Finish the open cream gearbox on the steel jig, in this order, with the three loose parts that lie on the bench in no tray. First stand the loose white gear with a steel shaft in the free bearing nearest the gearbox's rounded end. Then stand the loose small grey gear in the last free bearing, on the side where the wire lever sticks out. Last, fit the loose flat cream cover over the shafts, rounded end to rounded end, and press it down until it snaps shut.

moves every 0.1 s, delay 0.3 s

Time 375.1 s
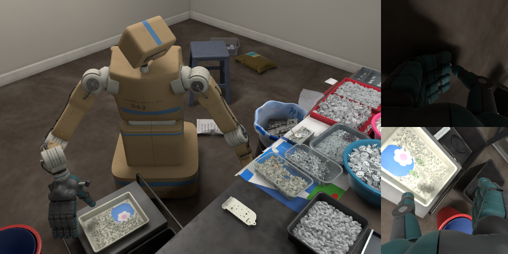C539 R392759425522591466476471407156t500404681i543593684m514593684r486593684l457593684e344739511 L581862454481584449470446422003t500533680i543504672m514504672r486504672l457504672e562749538

hold
hold
hold
hold
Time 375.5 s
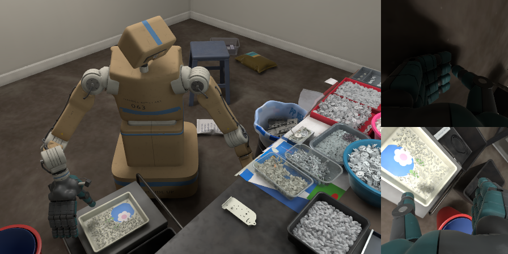C539 R392759425522591466476471407156t500404681i543593684m514593684r486593684l457593684e344739511 L581862453481584449470446422003t500533680i543505672m514505672r486505672l457505672e562749538

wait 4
Lt500495500
hold
hold
Lt500495500
Lt500495500m500501500
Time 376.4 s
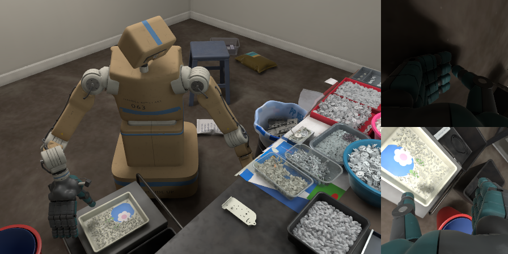C539 R392759425522591466476471407156t500404681i543593684m514593684r486593684l457593684e344739511 L581862453480584449470446422002t500533680i543505672m514505672r486505672l457505672e562749538

Lt500495500i500501500r500501500
Lt500495500
hold
Lt500498500i500499500m500499500r500499500
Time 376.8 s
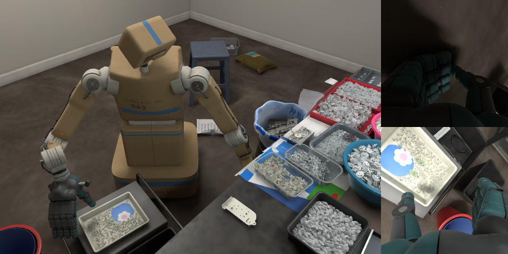C539 R392759425522591466476471407156t500404681i543593684m514593684r486593684l457593684e344739511 L581862453480584449470446422000t500527680i543505672m514505672r486505672l457505672e562749538

Lt500497500
Lt500496500l500499500
Lt500496500
L500497501t500496499
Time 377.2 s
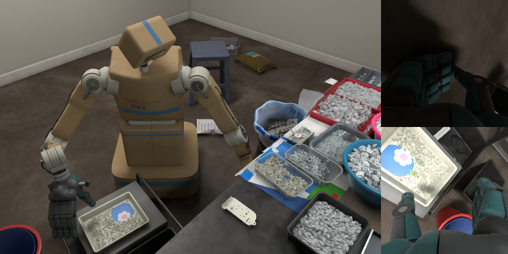C539 R392759425522591466476471407156t500404681i543593684m514593684r486593684l457593684e344739511 L581862453481584449470446422000t500524680i543505672m514505672r486505672l457505672e562749538

L500496501
L500495501i500501500m500501500r500501500l500501500
Lt500499499
Lt500501500
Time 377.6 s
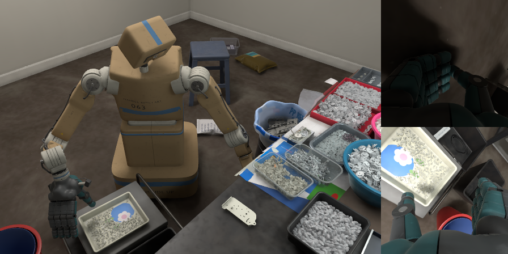C539 R392759425522591466476471407156t500404681i543593684m514593684r486593684l457593684e344739511 L581862453481584449470445422000t500522681i543504672m514504672r486504672l457504672e562749538

hold
Lt500501500
hold
hold
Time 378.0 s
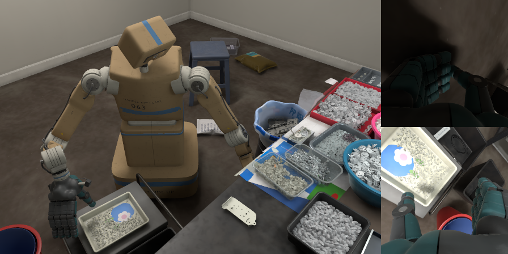C539 R392759425522591466476471407156t500404681i543593684m514593684r486593684l457593684e344739511 L581861453481584449470446422000t500522680i543505672m514505672r486505672l457505672e562749539

hold
hold
hold
Lt500498500
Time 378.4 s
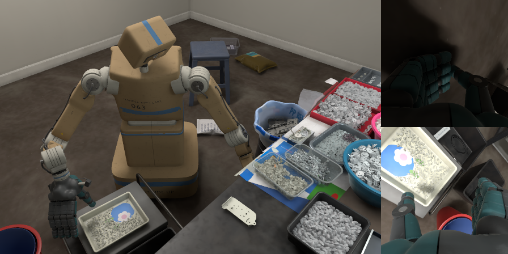C539 R392759425522591466476471407156t500404681i543593684m514593684r486593684l457593684e344739511 L581861453481584449470446422000t500523680i543505672m514505672r486505672l457505672e562749539

hold
hold
hold
hold
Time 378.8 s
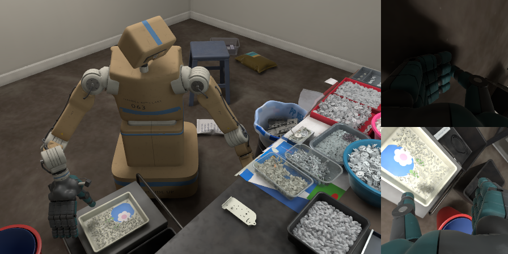C539 R392759425522591466476471407156t500404681i543593684m514593684r486593684l457593684e344739511 L581861453481584449470446422000t500522680i543505672m514505672r486505672l457505672e562749539

hold
hold
hold
hold
L499494500
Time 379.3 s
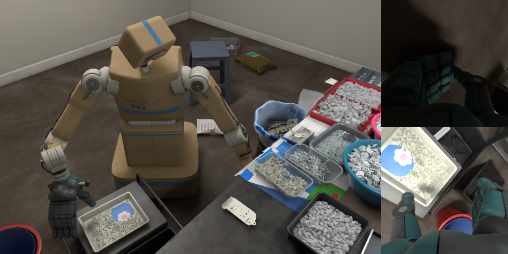C539 R392759425522591466476471407156t500404681i543593684m514593684r486593684l457593684e344739511 L581861453481584449470446422000t500522681i543505672m514505672r486505672l457505672e562749539

L499491500
L500492501
L500494500
L500495500
hold
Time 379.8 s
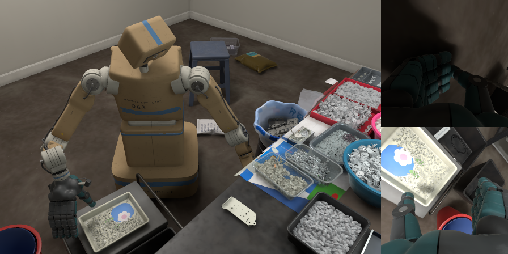C539 R392759425522591466476471407156t500404681i543593684m514593684r486593684l457593684e344739511 L581860453481584449470446422000t500522681i543505672m514505672r486505672l457505672e563749541

hold
hold
hold
Lt500504499
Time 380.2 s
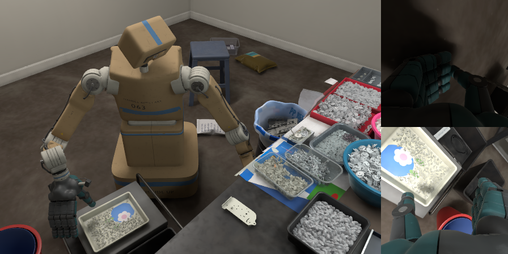C539 R392759425522591466476471407156t500404681i543593684m514593684r486593684l457593684e344739511 L581859453481584449470446422000t500522681i543505672m514505672r486505672l457505672e563748542

hold
Lt500504499
Lt500506500
Lt500506500
Lt500507500
Lt500507500
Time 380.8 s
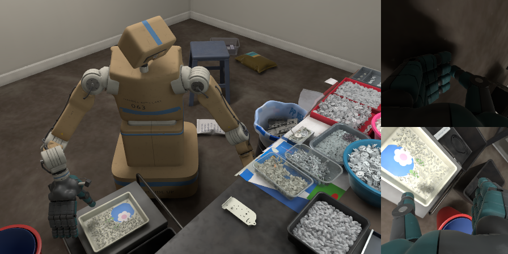C539 R392759425522591466476471407156t500404681i543593684m514593684r486593684l457593684e344739511 L581859453481584449470446422000t500525680i543505672m514505672r486505672l457505672e563748542

Lt500507500
hold
hold
hold
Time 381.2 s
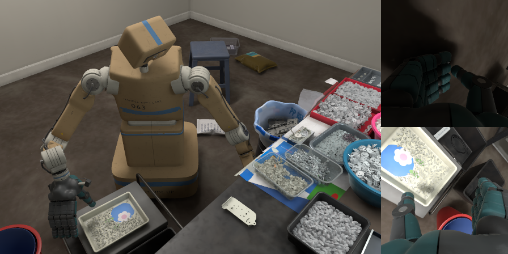C539 R392759425522591466476471407156t500404681i543593684m514593684r486593684l457593684e344739511 L581859453481584449470446422001t500532680i543505672m514505672r486505672l457505672e563748542

hold
L501498505
L501499509
L501503507
L500505502500500500500
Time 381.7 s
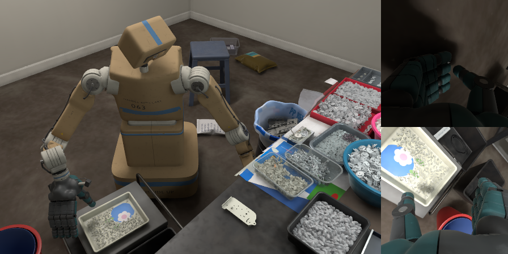C539 R392759425522591466476471407156t500404681i543593684m514593684r486593684l457593684e344739511 L581859454481584449470446422006t500536680i543505672m514505672r486505672l457505672e563748542

L500503500
L500500501
hold
hold
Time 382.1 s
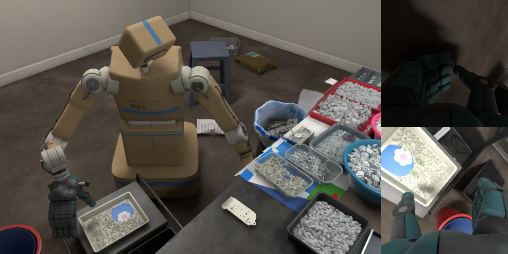C539 R392759425522591466476471407156t500404681i543593684m514593684r486593684l457593684e344739511 L582861456480584449470446422006t500536680i543505672m514505672r486505672l457505672e563749542

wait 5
Lt500503500
hold
hold
Lt500503500
hold
Lt500503500
hold
Lt500503500
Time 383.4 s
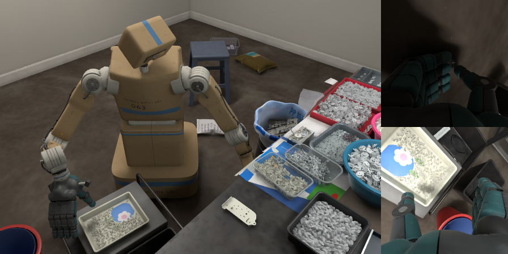C539 R392759425522591466476471407156t500404681i543593684m514593684r486593684l457593684e344739511 L582862456481584449470446422010t500540680i543505672m514505672r486505672l457505672e563749541

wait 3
L499492500500499499500
L498487499500496499500
L497489499500491500500
L495494498500487500500
L494497497500485500500
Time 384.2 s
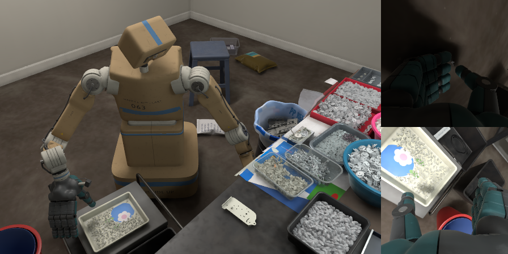C539 R392759425522591466476471407156t500404681i543593684m514593684r486593684l457593684e344739511 L581860456482584449471446421012t500543680i543505672m514505672r486505672l457505672e563749543

L494498496499484500500
L494498496499484500500
L494499497499486500500
L496503498499491500500
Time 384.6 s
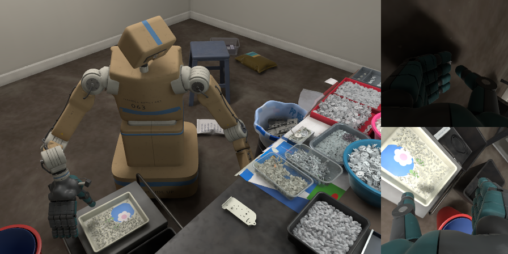C539 R392759425522591466476471407156t500404681i543593684m514593684r486593684l457593684e344739511 L580859455492585447487447416012t500543680i543505672m514505672r486505672l457505672e562750550

L499507500500496500500
L499505500
hold
L500498500
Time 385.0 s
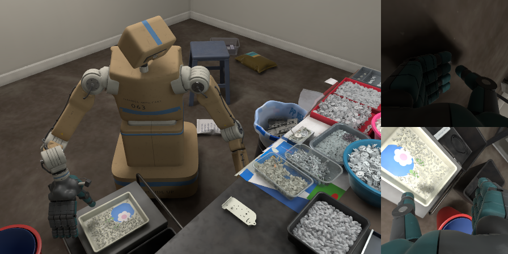C539 R392759425522591466476471407156t500404681i543593684m514593684r486593684l457593684e344739511 L578860453501584446501446416012t500543680i543505672m514505672r486505672l457505672e558752552

hold
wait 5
L499498498500495500500
L499498496499491500500
L498498496499494500500
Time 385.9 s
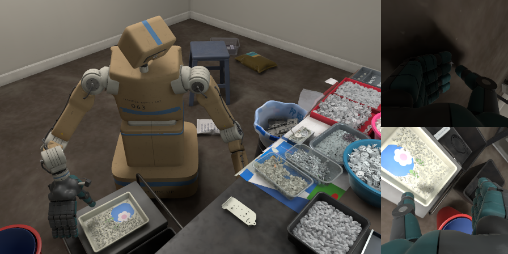C539 R392759425522591466476471407156t500404681i543593684m514593684r486593684l457593684e344739511 L578862453501584446502446416012t500543680i543505672m514505672r486505672l457505672e557753551

L499499497500498500500
L500499497
L500498498
L500498499
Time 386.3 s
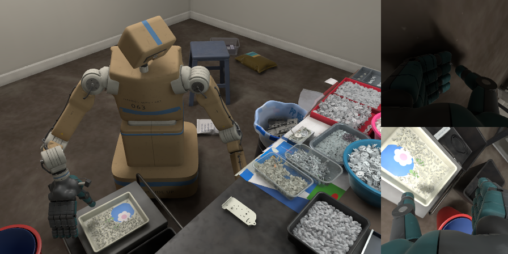C539 R392759425522591466476471407156t500404681i543593684m514593684r486593684l457593684e344739511 L578862452505584446508446416012t500543680i543505672m514505672r486505672l457505672e556754550

hold
L500498499
hold
hold
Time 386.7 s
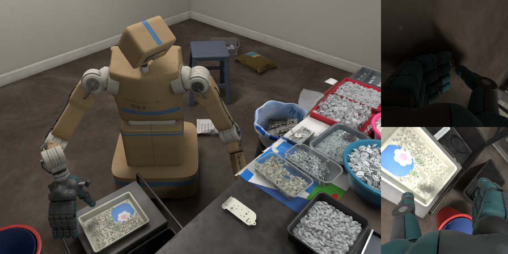C539 R392759425522591466476471407156t500404681i543593684m514593684r486593684l457593684e344739511 L578862451506584446509446416012t500543680i543505672m514505672r486505672l457505672e556754549

hold
hold
Lt500499500
hold
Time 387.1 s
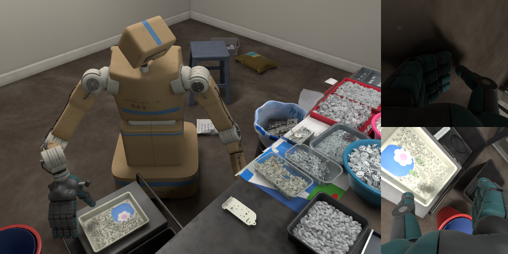C539 R392759425522591466476471407156t500404681i543593684m514593684r486593684l457593684e344739511 L578862451506584446509446416012t500543680i543505672m514505672r486505672l457505672e556754548

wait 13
Lt500494501
hold
Lt500494500
Lt500493500
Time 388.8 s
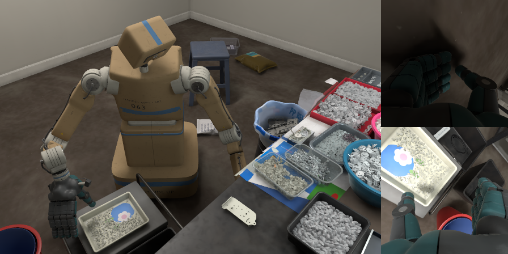C539 R392759425522591466476471407156t500404681i543593684m514593684r486593684l457593684e344739511 L578862451506584446509446416011t500542680i543505672m514505672r486505672l457505672e556754549

Lt500493500
hold
Lt500495500
hold
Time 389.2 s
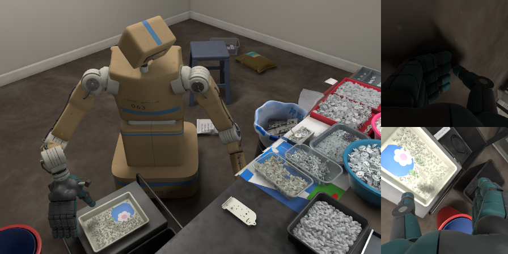C539 R392759425522591466476471407156t500404681i543593684m514593684r486593684l457593684e344739511 L578862451506584446509446416004t500535681i543505672m514505672r486505672l457505672e556754549

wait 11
Lt500499501
hold
hold
hold
Lt500498500
hold
hold
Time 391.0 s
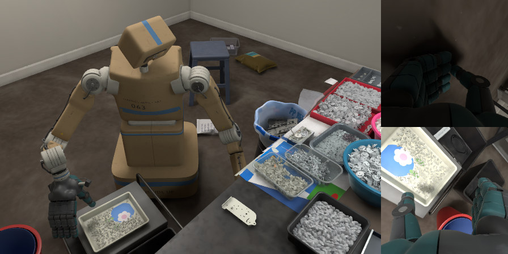C539 R392759425522591466476471407156t500404681i543593684m514593684r486593684l457593684e344739511 L578862451506584446509446416000t500528681i543505672m514505672r486505672l457505672e556754549

Lt500498500
hold
Lt500498500
Lt500498500
Lt500498500
Lt500498500
Lt500498500
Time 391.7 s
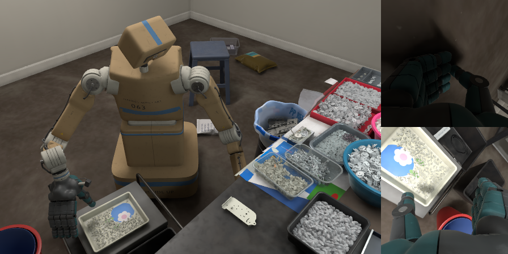C539 R392759425522591466476471407156t500404681i543593684m514593684r486593684l457593684e344739511 L578862451506584446509446416000t500526681i543505672m514505672r486505672l457505672e556754549

Lt500498500
Lt500498500
Lt500498500
Lt500497500
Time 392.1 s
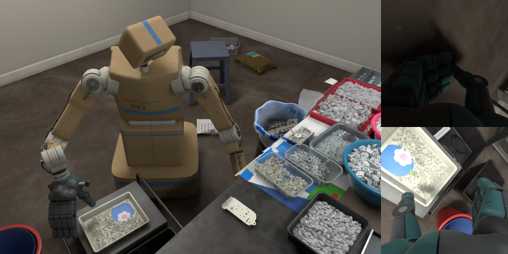C539 R392759425522591466476471407156t500404681i543593684m514593684r486593684l457593684e344739511 L578862451506584446509446416000t500524681i543505672m514505672r486505672l457505672e556754549

Lt500497499i500499500m500499500r500499500l500499500
Lt500497499
Lt500497499
Lt500497499
